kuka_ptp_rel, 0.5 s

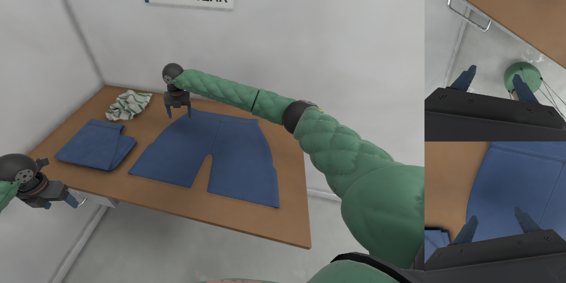R joints 65 19 -72 80 -115 95 -116, 860 17 908, 0 0 -100, -13 -99 0, 81. L joints -7 57 -3 130 57 -102 27, 498 445 880, 0 1 -100, -13 -99 0, 81. Torso joints 755. Base. Head -10 48. Camera 140 -9 1512, 65 -12 -75, -17 -98 0

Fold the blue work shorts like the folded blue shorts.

R: PTP_REL {A1 1.47, A2 -1.83, A3 0.55, A4 -10.05, A5 0.09, A6 -2.46, A7 -2.15}
R: GRIP(67.0)
L: PTP_REL {A1 18.10, A2 -4.55, A3 -17.34, A4 -3.93, A5 -1.54, A6 -3.51, A7 0.41}
L: GRIP(67.0)
SET_torso({t1 1.2})
SET_base({forward -0.2, left 0.3, turn_left 0.02})
